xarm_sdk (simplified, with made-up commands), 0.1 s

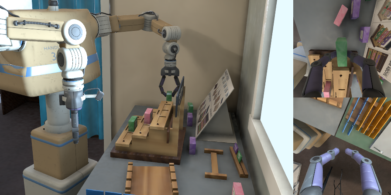R 373 -286 236, 3 -4 -100, 69 -72 5, 14, tips 0 -16 146, 0 15 147. L 318 463 170, 1 0 -100, 91 41 1, 20, tips 0 18 145, 0 -18 146. Base. Camera 982 -922 638, -48 83 -30, 86 51 2
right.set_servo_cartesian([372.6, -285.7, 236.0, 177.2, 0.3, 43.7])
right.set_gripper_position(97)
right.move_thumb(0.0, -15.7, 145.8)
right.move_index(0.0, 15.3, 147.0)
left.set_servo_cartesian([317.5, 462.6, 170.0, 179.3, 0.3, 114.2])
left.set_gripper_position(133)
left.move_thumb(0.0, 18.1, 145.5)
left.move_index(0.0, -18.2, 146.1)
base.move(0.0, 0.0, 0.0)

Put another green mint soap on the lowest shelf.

right.set_servo_cartesian([372.8, -285.7, 235.9, 177.2, 0.3, 43.7])
right.set_gripper_position(95)
right.move_thumb(0.0, -15.4, 146.6)
right.move_index(0.0, 15.4, 147.0)
left.set_servo_cartesian([315.8, 422.3, 213.5, 180.0, -0.2, 113.5])
left.set_gripper_position(34)
left.move_thumb(0.0, -1.4, 136.8)
left.move_index(0.0, 8.8, 133.4)
base.move(-0.1, 0.0, 0.0)
